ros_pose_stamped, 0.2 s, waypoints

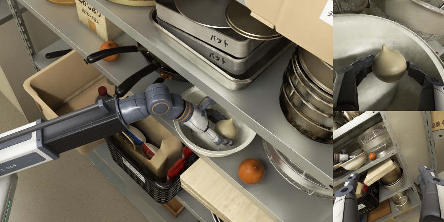R 654 -194 1235, 78 62 -10, 54 -74 -40, 126, tips 0 -75 146, 12 74 147, -12 74 147. L 809 287 1260, 79 1 -62, 17 -97 20, 64, tips 0 43 145, 12 -37 146, -12 -38 146. Camera 612 -296 2207, 3 57 -82, 100 0 3
right_pose: {position: {x: 0.6538, y: -0.1941, z: 1.2352}, orientation: {x: -0.736, y: -0.096, z: -0.573, w: 0.349}}
right_gripper: {position: 0.1261}
right_thumb: {thumb_x: 0.0000, thumb_y: -0.0749, thumb_z: 0.1456}
right_index: {index_x: 0.0115, index_y: 0.0736, index_z: 0.1467}
right_middle: {middle_x: -0.0115, middle_y: 0.0736, middle_z: 0.1467}
left_pose: {position: {x: 0.8093, y: 0.2870, z: 1.2601}, orientation: {x: 0.891, y: 0.120, z: 0.435, w: 0.055}}
left_gripper: {position: 0.0638}
left_thumb: {thumb_x: 0.0000, thumb_y: 0.0434, thumb_z: 0.1454}
left_index: {index_x: 0.0115, index_y: -0.0367, index_z: 0.1465}
left_middle: {middle_x: -0.0115, middle_y: -0.0383, middle_z: 0.1464}

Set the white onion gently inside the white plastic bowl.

right_pose: {position: {x: 0.6536, y: -0.1944, z: 1.2353}, orientation: {x: -0.735, y: -0.096, z: -0.573, w: 0.349}}
left_pose: {position: {x: 0.8111, y: 0.2872, z: 1.2571}, orientation: {x: 0.891, y: 0.119, z: 0.434, w: 0.056}}
left_gripper: {position: 0.0491}
left_thumb: {thumb_x: 0.0000, thumb_y: 0.0273, thumb_z: 0.1436}
left_index: {index_x: 0.0115, index_y: -0.0239, index_z: 0.1445}
left_middle: {middle_x: -0.0115, middle_y: -0.0237, middle_z: 0.1444}
